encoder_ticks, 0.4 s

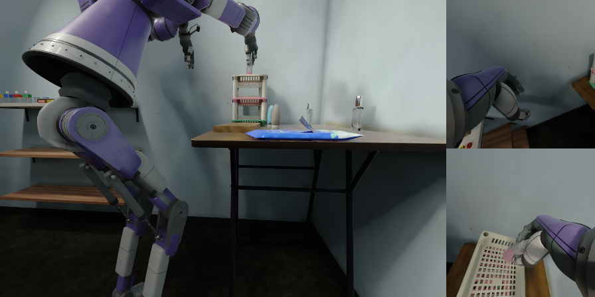R joints 115 7 -49 47 46 -82 18, 720 -61 1108, 0 -1 -100, 98 19 0, 27, tips 15 24 124, 23 66 125, 6 66 125, -10 43 56. L joints 126 51 -79 113 64 -107 88, 525 228 1101, 0 0 -100, -82 -57 0, 43, tips 15 -18 124, 24 -75 125, 6 -76 125, -10 -40 66. Torso joints 417. Base. Camera -369 -665 806, 80 58 -16, 59 -81 0
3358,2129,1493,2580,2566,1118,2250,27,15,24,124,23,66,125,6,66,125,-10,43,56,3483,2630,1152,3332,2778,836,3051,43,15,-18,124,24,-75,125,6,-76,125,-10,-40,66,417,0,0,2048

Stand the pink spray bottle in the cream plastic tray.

3351,2069,1493,2531,2564,1156,2223,12,16,37,121,22,61,124,6,60,123,-10,43,56,3483,2629,1152,3332,2778,836,3052,43,15,-17,124,24,-75,125,6,-76,125,-10,-40,66,417,0,0,2048
